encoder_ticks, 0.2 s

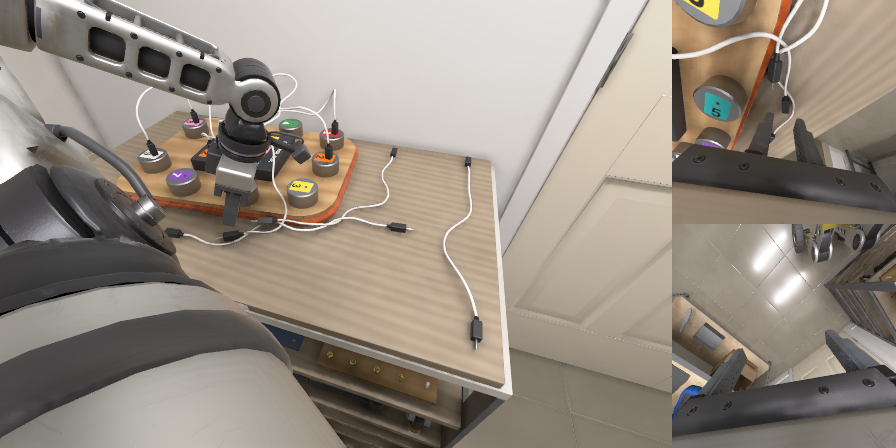R joints -6 116 28 105 -60 102 -154, 343 -381 292, 0 0 -100, 0 100 0, 110. L joints 17 115 -38 125 94 -80 164, 221 471 82, -26 21 -94, -62 -78 0, 29. Torso joints 345. Base. Head 49 44. Camera 95 62 423, 48 55 -69, 75 -66 0
1975,3364,2364,3239,1371,3203,292,110,2244,3361,1612,3474,3118,1139,3914,29,345,0,0,2048,2602,2543

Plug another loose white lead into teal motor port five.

1975,3363,2364,3239,1371,3203,292,110,2237,3352,1614,3474,3112,1137,3918,29,345,0,0,2048,2601,2543
